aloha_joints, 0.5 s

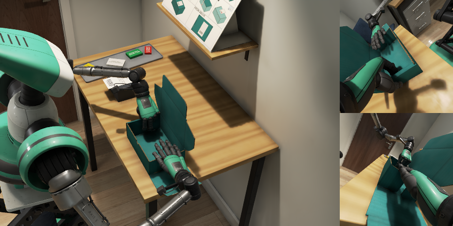R joints 24 39 -23 92 111 -70 -75, 443 -110 10, -4 57 -82, 12 82 56, 26, tips 49 106 74, 26 141 101, 4 154 102, -17 145 97, -40 122 86. L joints 56 44 -53 101 85 -76 -47, 463 106 41, 2 7 -100, 1 100 7, 10, tips 15 -29 126, 23 -54 123, 5 -54 123, -10 -43 52, -22 -42 50. Torso joints 225. Base. Camera -45 -1075 1255, 35 66 -66, 89 -45 2
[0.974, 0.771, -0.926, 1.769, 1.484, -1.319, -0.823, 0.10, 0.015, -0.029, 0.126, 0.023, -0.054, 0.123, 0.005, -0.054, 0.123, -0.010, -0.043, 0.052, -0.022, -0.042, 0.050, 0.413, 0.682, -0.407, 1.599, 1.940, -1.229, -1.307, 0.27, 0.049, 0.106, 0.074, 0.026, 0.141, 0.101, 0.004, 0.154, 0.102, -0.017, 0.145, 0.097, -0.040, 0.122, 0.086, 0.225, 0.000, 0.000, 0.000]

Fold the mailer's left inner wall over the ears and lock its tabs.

[0.976, 0.769, -0.926, 1.768, 1.481, -1.318, -0.824, 0.01, 0.016, -0.048, 0.121, 0.023, -0.054, 0.123, 0.005, -0.054, 0.123, -0.010, -0.043, 0.055, -0.022, -0.042, 0.050, 0.411, 0.680, -0.402, 1.600, 1.937, -1.231, -1.311, 0.33, 0.056, 0.101, 0.079, 0.027, 0.143, 0.097, 0.005, 0.153, 0.102, -0.017, 0.145, 0.097, -0.040, 0.121, 0.087, 0.225, 0.000, 0.000, 0.000]
